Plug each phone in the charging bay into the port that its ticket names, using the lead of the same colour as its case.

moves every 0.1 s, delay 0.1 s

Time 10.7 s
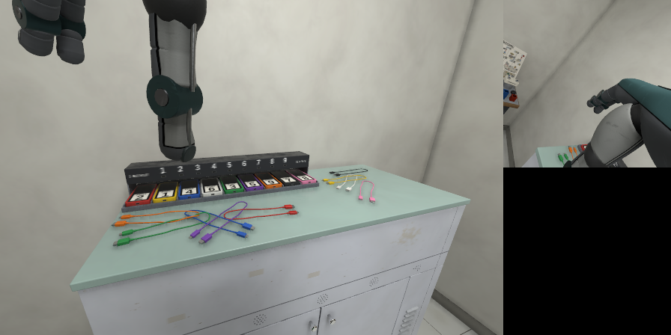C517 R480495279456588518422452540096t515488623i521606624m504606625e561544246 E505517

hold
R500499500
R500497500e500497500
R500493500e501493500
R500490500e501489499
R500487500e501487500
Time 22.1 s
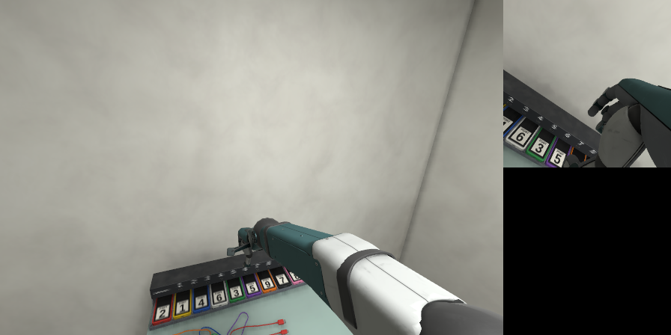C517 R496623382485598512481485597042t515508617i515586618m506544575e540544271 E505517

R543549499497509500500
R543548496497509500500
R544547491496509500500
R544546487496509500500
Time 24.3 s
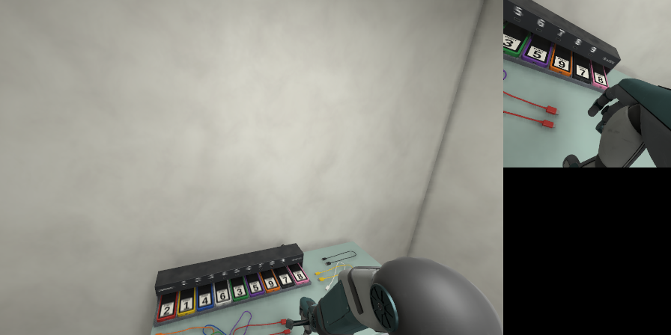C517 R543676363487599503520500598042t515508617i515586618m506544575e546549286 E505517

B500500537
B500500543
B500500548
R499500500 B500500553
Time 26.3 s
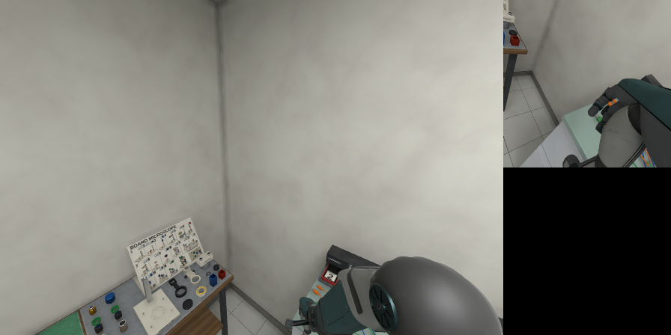C517 R543676363487599503519500598042t515508617i515586618m506544575e545549286 E505517

B500500583
B500500581
B500500578
B500500575
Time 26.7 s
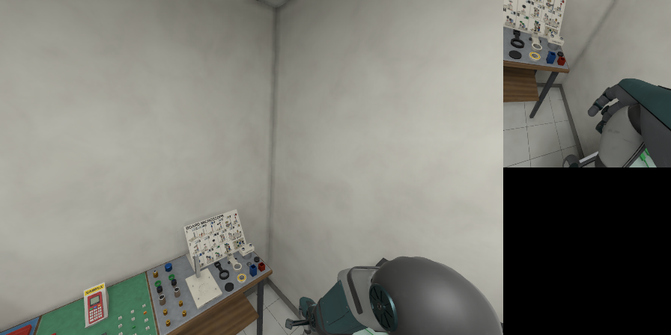C517 R543676363487599503519500598042t515508617i515586618m506544575e545549286 E505517

B500500570
B500500567
B500500563
B500500558
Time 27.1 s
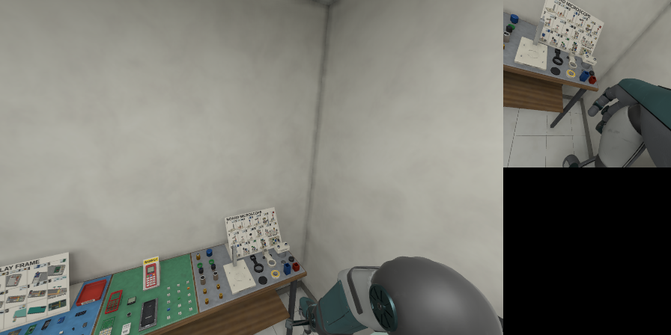C517 R543676363487599503519500598042t515508617i515586618m506544575e545549286 E505517

R501500500 B500500552
B500500547
B500500542
B500500537
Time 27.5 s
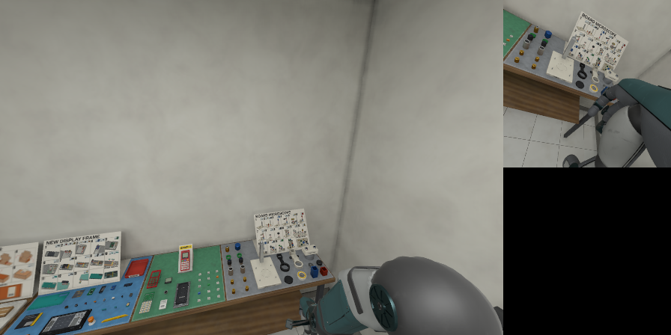C517 R543676363487599503520500598042t515508617i515586618m506544575e546549287 E505517

B500500531
B500500524
B500500518
R501499500 B500500512
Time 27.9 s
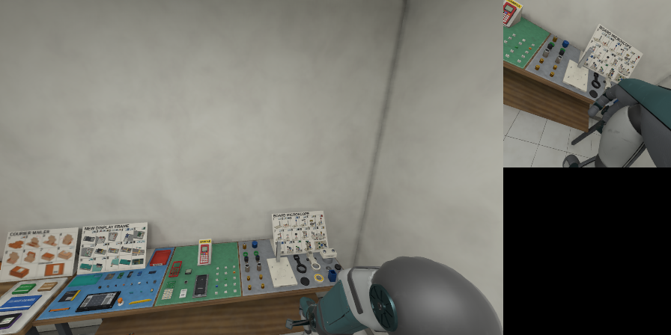C517 R543676363487599503520500598042t515508617i515586618m506544575e546549287 E505517

hold
B504500499
B512500494
R501501501 B522500489
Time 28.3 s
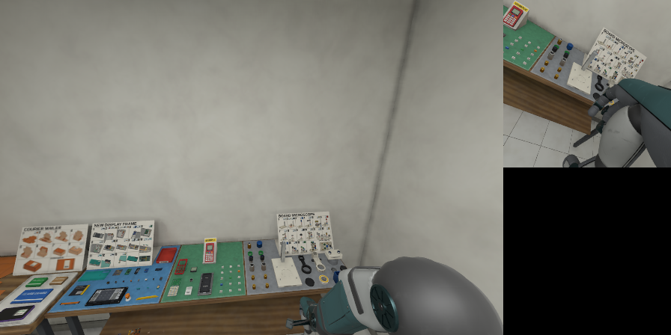C517 R543675364487599503520500598042t515508617i515586618m506544575e547549288 E505517

B532500484
B541499480
B549499476
B556499474
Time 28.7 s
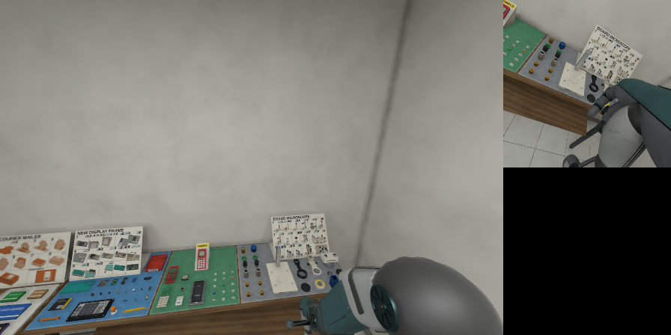C517 R543676363487599503520500598042t515508617i515586618m506544575e547549290 E505517

B562498472
B566498469
B569498469
B570498469
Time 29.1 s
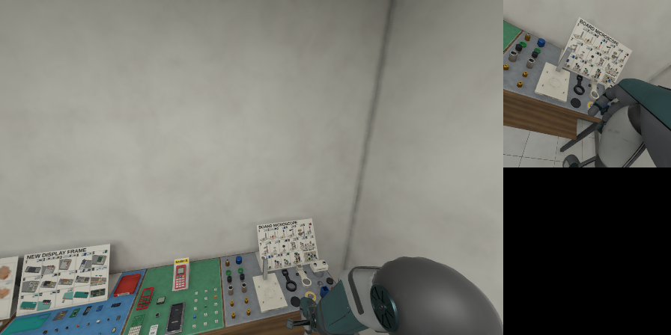C517 R543676363487599503520500598042t515508617i515586618m506544575e548549290 E505517

B569498468
B568498469
B565498471
B559499474
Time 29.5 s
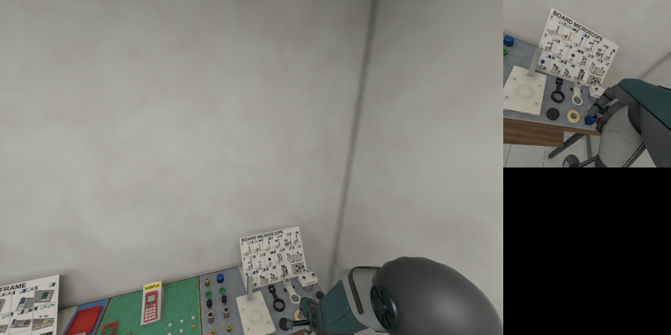C517 R543676363487599503520500598042t515508617i515586618m506544575e547549289 E505517

B552499476
B545499479
B536499483
B527499488
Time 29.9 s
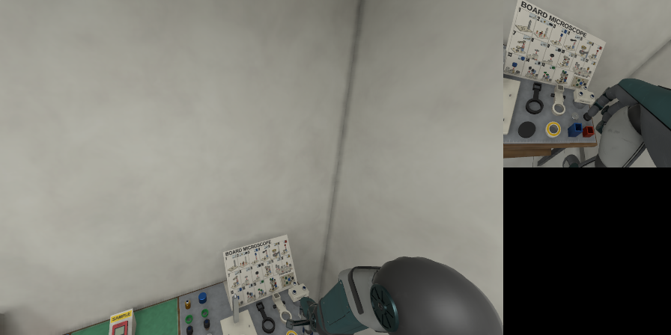C517 R543676363487599503520500598042t515508617i515586618m506544575e547549288 E505517

B517500493
B508500497
B501500497
B499500492
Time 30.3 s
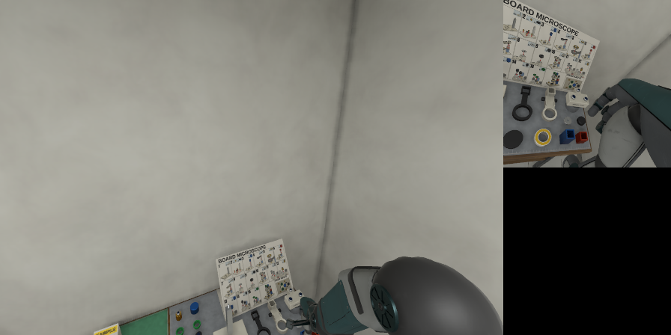C517 R543676363487599503520500598042t515508617i515586618m506544575e547549286 E505517

B499500487
B500500481
B500500476
B500500471
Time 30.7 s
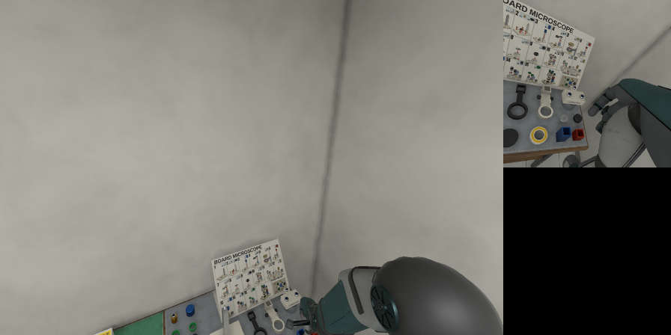C517 R543676363487599503520500598042t515508617i515586618m506544575e547549286 E505517

B500500466
B500500461
B500500457
R501500500 B500500452
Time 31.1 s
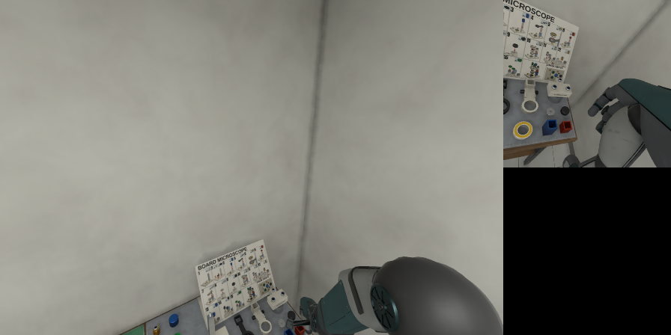C517 R543676363487599503520500598042t515508617i515586618m506544575e547549286 E505517

R501500500500501500500 B500500448
R501500500 B500500443
B500500439
B500500436
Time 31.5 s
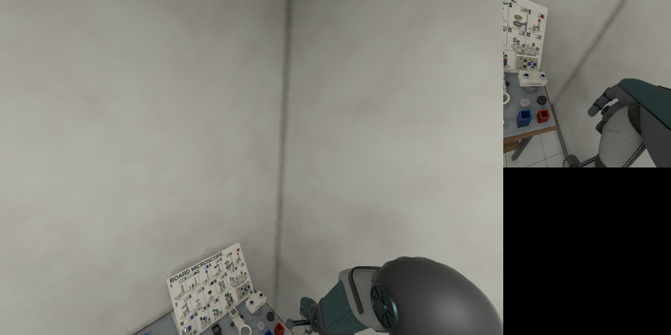C517 R544676363487599503520500598042t515508617i515586618m506544575e548549286 E505517

B500500432
R500500500500500500500 B500500429
R501500500 B500500426
B500500423
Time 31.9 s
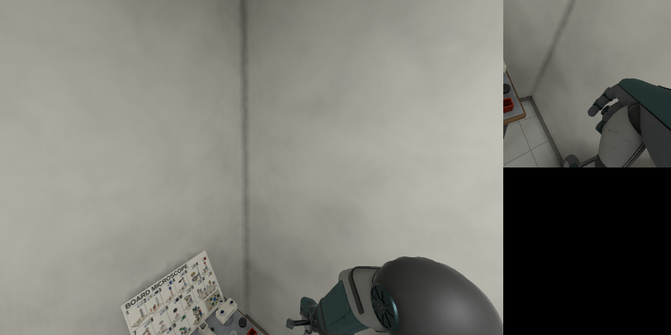C517 R544676363487599503520500598042t515508617i515586618m506544575e548549286 E505517

B500500420
B500500417
B500500416
B500500415
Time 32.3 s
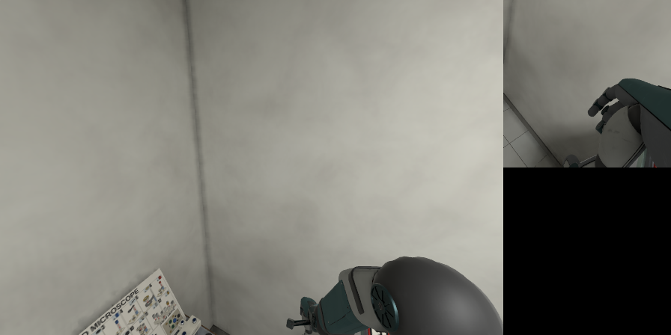C517 R544676363487599503520500598042t515508617i515586618m506544575e548549286 E505517

B500500413
B500500412
B500500411
B500500411
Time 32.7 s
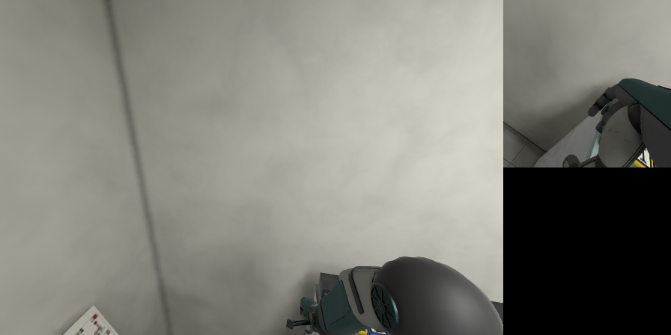C517 R544676363487599503520500598042t515508617i515586618m506544575e548549286 E505517

B500500411
B500500412
B500500412
B500500413
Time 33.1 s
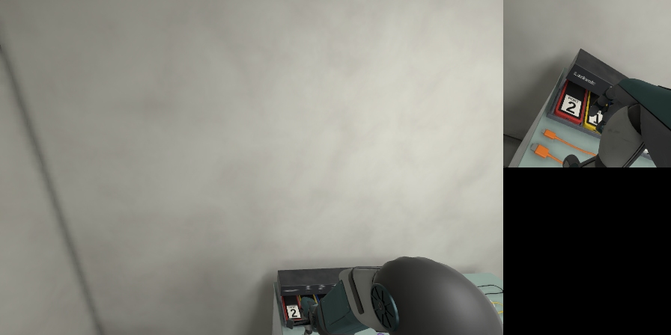C517 R544676363487599503520500598042t515508617i515586618m506544575e548549286 E505517

B500500414
B500500416
B500500418
B500500421
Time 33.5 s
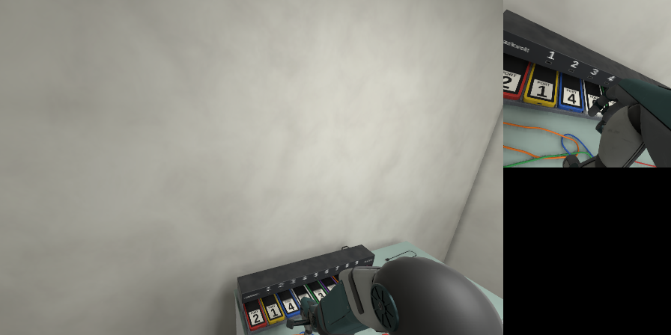C517 R544676363487599503520500598042t515508617i515586618m506544575e548549286 E505517

B500500423
B500500426
B500500429
B500500433
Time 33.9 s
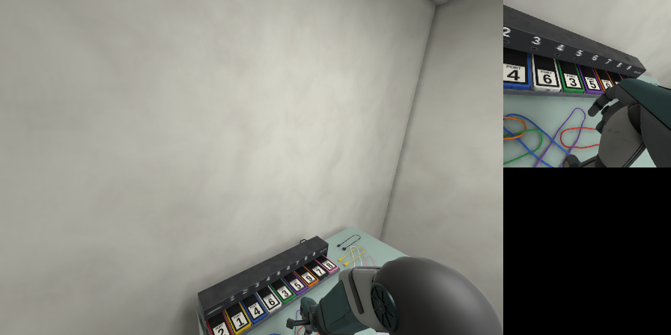C517 R544676363487599503520500598042t515508617i515586618m506544575e548549286 E505517

B500500436
B500500440
R500500500 B500500444
B500500448
